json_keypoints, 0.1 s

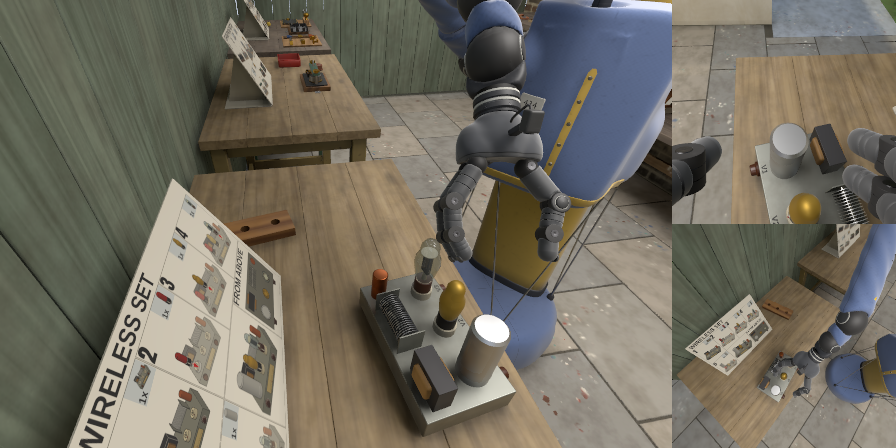R 783 151 254, 50 49 -71, 71 -70 2, 95, tips 0 -59 177, 15 58 178, -15 58 178. Base. Camera 1180 239 568, -55 -55 -63, -71 71 0
{"arm": {"points": [722.0, 91.9, 339.3, 741.8, 191.5, 253.3, 823.4, 110.7, 255.2], "thumb": [0.0, -59.5, 176.8], "index": [15.2, 57.8, 178.1], "middle": [-15.2, 57.9, 177.9]}, "base": [0.0, 0.0, 0.000]}

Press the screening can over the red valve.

{"done": true}
